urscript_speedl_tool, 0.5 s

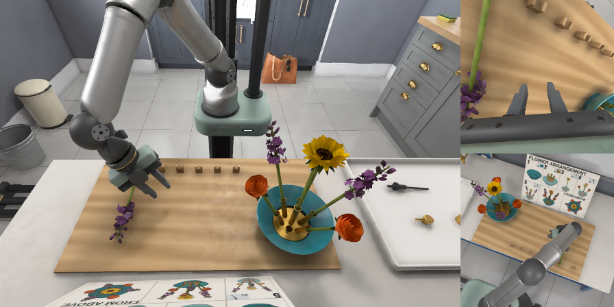R -175 511 356, 41 91 2, 80 -37 48, 32. Camera 593, 2 72 69, 100 -3 0

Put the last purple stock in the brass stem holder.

speedl(in_tool([0.108, -0.101, -0.060, 0.28, 0.75, 0.82]), a=5)
rq_move(180)
